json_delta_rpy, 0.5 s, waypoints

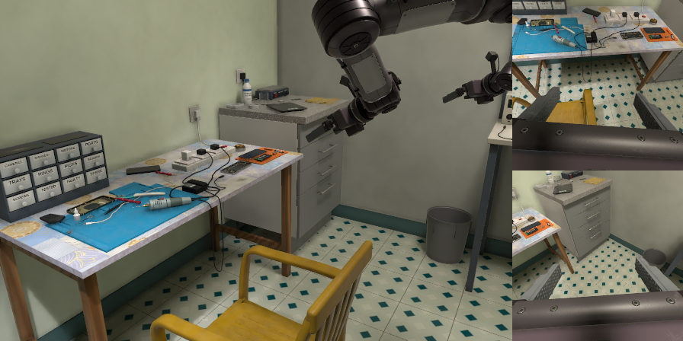R 518 -255 366, 88 -18 -44, -21 -98 0, 110. L 498 304 321, 78 25 -57, 31 -95 0, 110. Base. Camera -426 941 603, 86 -39 -33, -43 -90 -2

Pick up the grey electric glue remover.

{"right": {"position": {"x": -0.3, "y": 0.4, "z": 0.3}, "rotation": {"roll": -0.1, "pitch": 0.0, "yaw": 0.0}}, "left": {"position": {"x": -0.3, "y": 0.4, "z": 0.1}, "rotation": {"roll": -0.1, "pitch": 0.0, "yaw": 0.0}}, "base": {"forward": 74.9, "left": -70.8, "turn_left": 6.5}}
